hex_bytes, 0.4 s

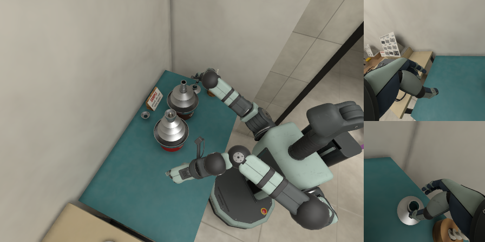R 122 1043 939, -35 94 4, 13 1 99, 59, tips 13 4 105, 20 76 106, 5 75 105, -8 34 56. L -7 724 210, -17 93 33, 90 1 44, 32, tips 13 -9 105, 13 -69 106, 6 -37 62, -8 -34 55. Base. Camera 1135, 2 86 51, 100 -2 0

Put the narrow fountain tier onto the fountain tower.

73E8708B77AF80B8E94298008008008008008008008008008008008008008008008008008009B6800800800800800800800800800800800800800800800
